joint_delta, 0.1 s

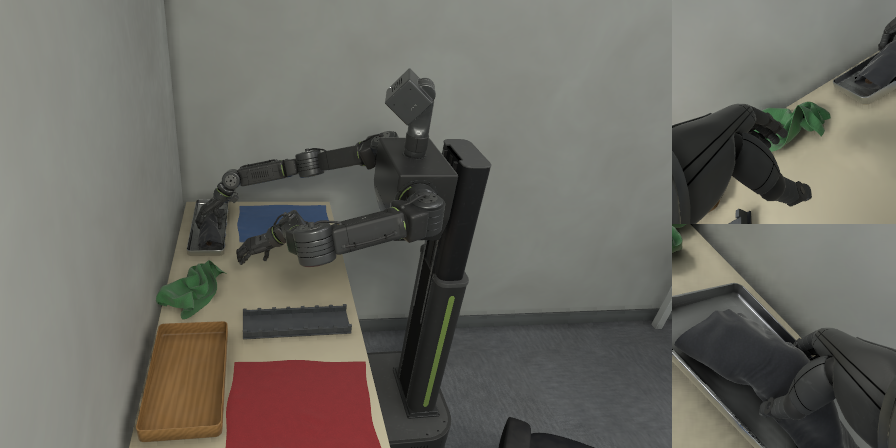R joints 59 34 -60 36 83 -45 -20, 672 -354 30, -6 9 -99, 98 19 -5, 50, tips 12 10 106, 17 72 106, 3 73 106, -11 72 104, -26 71 93. L joints 86 21 -113 108 28 -64 115, 517 -30 120, 13 -24 -96, -99 0 -13, 60, tips 13 -3 104, 18 -76 106, 3 -76 105, -10 -76 102, -24 -77 91. Torso joints 736. Base. Camera 513 1297 1069, -16 -84 -52, -99 14 7

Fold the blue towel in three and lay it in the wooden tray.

R499502500504500501502521t500488499i500509499m500508499r500509499l502510496 L500500500501499499501499t500500500m500500500r500500500l500499500 B500500500
